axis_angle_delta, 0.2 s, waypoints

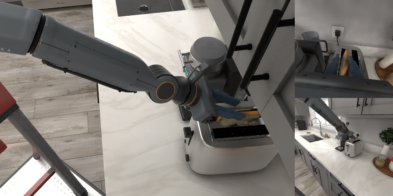R 667 529 220, 63 56 -53, 67 -75 0, 38. Camera 707 33 862, -34 48 -81, 81 58 0

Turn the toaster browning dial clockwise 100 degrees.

position: -2.0 -1.8 0.9; rotation: -0.03 0.48 0.88 1.8
